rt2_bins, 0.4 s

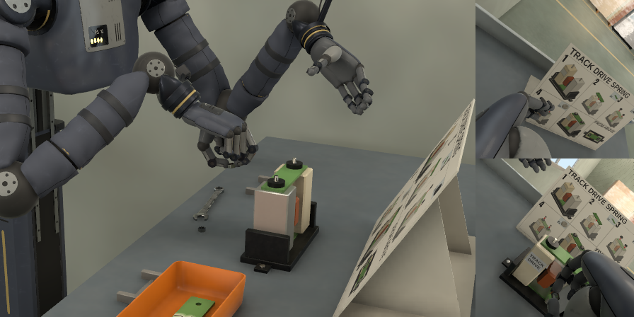R 462 -66 130, 19 8 -98, 94 29 20, 2, tips 18 34 106, 19 58 108, 6 45 62, -10 43 56, -22 42 50. L 577 125 265, 27 -90 -33, -80 -40 44, 96, tips 15 12 123, 21 -106 124, 4 -106 125, -13 -107 122, -28 -104 102. Base. Camera 1103 -1195 585, -46 83 -32, 87 50 3

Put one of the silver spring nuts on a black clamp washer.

0 176 162 157 119 152 130 255 128 128 128 128 128 128 128 128 128 128 128 128 128 128 128 128 128 128 128 128 128 0 128 128 128 128 128 128 128 128 128 128 128 128 128 128 128 128 128 128
